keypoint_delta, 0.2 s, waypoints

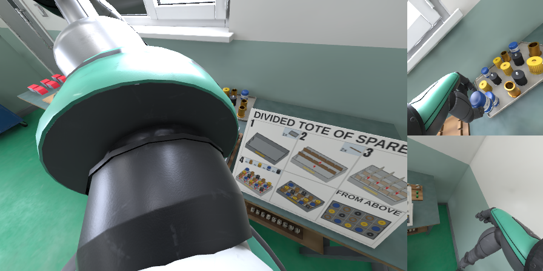R 463 5 -245, 1 100 0, 94 0 33, 96, tips 15 -12 123, 21 106 124, 4 106 125, -13 107 122, -28 104 102. L -104 383 663, 8 98 16, -52 18 -84, 24, tips 15 -19 125, 15 -72 126, 6 -45 63, -10 -42 56, -22 -42 51. Base. Head 71 48. Camera 532, -6 76 64, 100 8 0

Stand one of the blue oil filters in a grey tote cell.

R500500500t500500500 L471499455511498509503504478t501487498i501511497m500500500r500499499l500500500 B500500500
